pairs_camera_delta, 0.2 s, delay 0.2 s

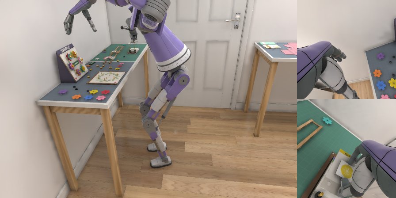R -145 -530 1955, 5 88 47, 14 -47 87, 22, tips 16 21 107, 17 72 108, 6 45 63, -10 42 56. L -315 -324 976, 5 88 48, 99 -11 9, 96, tips 15 12 123, 21 -106 124, 4 -106 125, -13 -107 122. Base. Camera 1346, -5 -88 -48

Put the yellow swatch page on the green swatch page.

R: position x=+3 y=+9 z=+4 rotation rx=+0.3 ry=+1.1 rz=+0.4 grip=-15 thumb thumb_x=+1 thumb_y=+6 thumb_z=-1 index index_x=+0 index_y=-7 index_z=-3 middle middle_x=+0 middle_y=+0 middle_z=-1 ring ring_x=+0 ring_y=+1 ring_z=+0 | L: position x=+0 y=+0 z=+0 | base forward=+0 left=+0 turn_left=+0.0
